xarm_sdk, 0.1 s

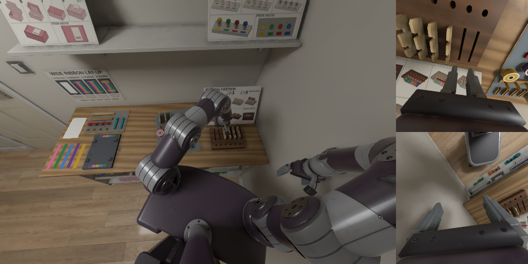R 276 -320 307, 0 0 -100, 0 100 0, 94. L 552 68 117, 26 12 -96, -43 90 0, 24. Base. Head 21 59. Camera 5 22 917, 48 19 -86, 36 -93 0
right.set_servo_cartesian([275.9, -320.0, 307.2, 179.9, -0.1, -180.0])
right.set_gripper_position(850)
left.set_servo_cartesian([551.9, 67.6, 116.8, -179.9, 16.8, -154.6])
left.set_gripper_position(216)
base.move(0.0, 0.0, 0.0)
head.move(21.0, 59.1)

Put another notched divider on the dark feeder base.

right.set_servo_cartesian([276.7, -319.3, 307.3, 180.0, -0.1, -180.0])
left.set_servo_cartesian([549.4, 122.3, 118.4, -179.8, 13.0, -153.7])
base.move(0.0, 0.2, 0.0)
